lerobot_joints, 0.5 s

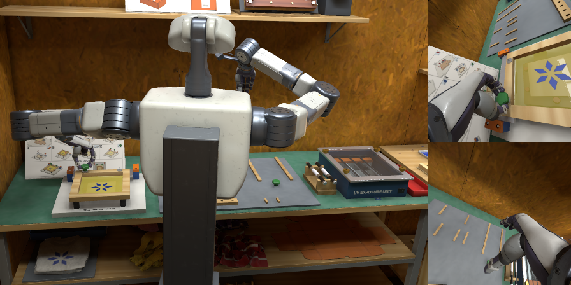R joints 91 33 -67 97 -119 95 -124, 611 -125 405, 0 0 -100, 100 0 0, 96, tips 15 -12 123, 21 106 124, 4 106 125, -13 107 122, -28 104 102. L joints 53 72 -69 69 121 -54 -69, 533 496 101, 0 0 -100, -67 75 0, 28, tips 16 -25 124, 24 -68 125, 6 -68 125, -10 -43 56, -22 -42 51. Torso joints 821. Base. Camera -1139 -90 869, 93 3 -36, 5 -100 4
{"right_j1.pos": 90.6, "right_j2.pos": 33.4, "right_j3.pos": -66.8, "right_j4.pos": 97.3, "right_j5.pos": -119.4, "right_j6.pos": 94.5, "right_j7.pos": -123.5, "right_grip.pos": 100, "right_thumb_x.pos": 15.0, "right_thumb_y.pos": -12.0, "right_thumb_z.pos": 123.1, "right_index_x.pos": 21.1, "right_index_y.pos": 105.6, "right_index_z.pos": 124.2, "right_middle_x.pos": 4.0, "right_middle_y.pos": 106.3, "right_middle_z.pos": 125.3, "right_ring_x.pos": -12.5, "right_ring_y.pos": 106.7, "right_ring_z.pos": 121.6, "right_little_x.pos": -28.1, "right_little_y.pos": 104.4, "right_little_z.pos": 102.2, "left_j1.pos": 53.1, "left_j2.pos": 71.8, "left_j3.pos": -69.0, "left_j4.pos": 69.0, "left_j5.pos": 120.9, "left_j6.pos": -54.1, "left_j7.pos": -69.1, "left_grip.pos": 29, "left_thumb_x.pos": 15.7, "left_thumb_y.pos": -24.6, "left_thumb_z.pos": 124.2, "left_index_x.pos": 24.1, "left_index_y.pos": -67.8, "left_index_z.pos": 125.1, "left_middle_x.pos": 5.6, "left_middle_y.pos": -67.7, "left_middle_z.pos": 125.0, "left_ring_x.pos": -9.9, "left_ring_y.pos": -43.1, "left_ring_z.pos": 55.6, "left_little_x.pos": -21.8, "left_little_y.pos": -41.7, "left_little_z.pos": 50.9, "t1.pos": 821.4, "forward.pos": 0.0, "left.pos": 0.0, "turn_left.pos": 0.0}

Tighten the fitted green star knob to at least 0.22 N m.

{"right_j1.pos": 90.7, "right_j2.pos": 33.4, "right_j3.pos": -66.8, "right_j4.pos": 97.4, "right_j5.pos": -119.4, "right_j6.pos": 94.6, "right_j7.pos": -123.4, "right_grip.pos": 100, "right_thumb_x.pos": 14.9, "right_thumb_y.pos": -12.0, "right_thumb_z.pos": 123.1, "right_index_x.pos": 21.1, "right_index_y.pos": 105.6, "right_index_z.pos": 124.3, "right_middle_x.pos": 3.9, "right_middle_y.pos": 106.3, "right_middle_z.pos": 125.3, "right_ring_x.pos": -12.6, "right_ring_y.pos": 106.7, "right_ring_z.pos": 121.6, "right_little_x.pos": -28.2, "right_little_y.pos": 104.3, "right_little_z.pos": 102.2, "left_j1.pos": 62.4, "left_j2.pos": 53.8, "left_j3.pos": -67.5, "left_j4.pos": 38.9, "left_j5.pos": 114.2, "left_j6.pos": -92.6, "left_j7.pos": -114.5, "left_grip.pos": 30, "left_thumb_x.pos": 15.8, "left_thumb_y.pos": -22.8, "left_thumb_z.pos": 124.3, "left_index_x.pos": 24.0, "left_index_y.pos": -69.8, "left_index_z.pos": 125.2, "left_middle_x.pos": 5.6, "left_middle_y.pos": -69.2, "left_middle_z.pos": 125.0, "left_ring_x.pos": -10.0, "left_ring_y.pos": -43.4, "left_ring_z.pos": 55.4, "left_little_x.pos": -21.4, "left_little_y.pos": -41.7, "left_little_z.pos": 50.9, "t1.pos": 821.6, "forward.pos": 0.0, "left.pos": -0.2, "turn_left.pos": 0.0}
